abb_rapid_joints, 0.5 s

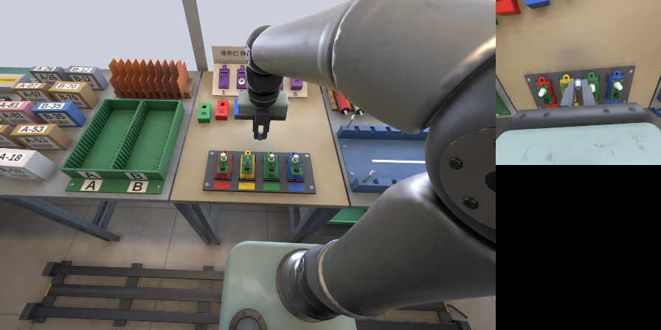R joints 11 -2 33 119 1 63 20, 375 137 93, 0 0 -100, 1 -100 0, 13. Torso joints 315. Camera 2 153 513, 54 3 -84, 5 -100 0
MoveAbsJ [11.3,-2.4,32.7,119.1,1.2,62.8,20.2], vmax, fine, tool0;
g_MoveTo 12.8;
Set_torso [315.0];

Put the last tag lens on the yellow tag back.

MoveAbsJ [7.9,-4.9,36.0,123.9,3.3,60.2,25.5], vmax, fine, tool0;
g_MoveTo 9.9;
